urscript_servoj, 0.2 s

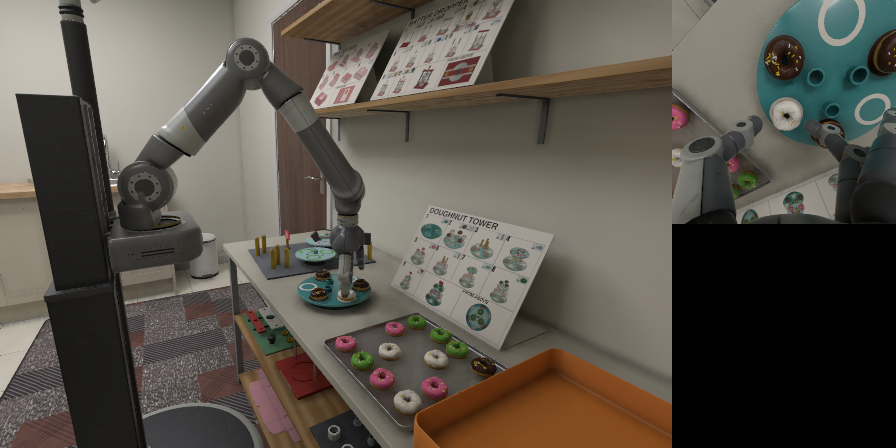R joints 10 36 -13 112 4 39 -95, 529 -180 838, 0 0 -100, 61 79 0, 57, tips 0 -41 175, 30 125 157, 0 39 178, -30 121 160. Torso joints 741. Base. Camera 52 -991 1246, 46 85 -24, 88 -48 0
servoj([0.1785, 0.6299, -0.2259, 1.9514, 0.0682, 0.6794, -1.6547])
rq_move(159)
set_thumb([0.000, -0.041, 0.175])
set_index([0.030, 0.125, 0.157])
set_middle([0.000, 0.039, 0.178])
set_ring([-0.030, 0.121, 0.160])
set_torso([0.741])
set_base([0.000, 0.000, 0.0000])

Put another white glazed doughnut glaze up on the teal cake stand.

servoj([0.2490, 0.6143, -0.2185, 1.9203, 0.0272, 0.7302, -1.7506])
set_thumb([0.000, -0.042, 0.175])
set_middle([0.000, 0.040, 0.178])
set_ring([-0.030, 0.125, 0.156])
set_base([0.000, 0.000, 0.0001])
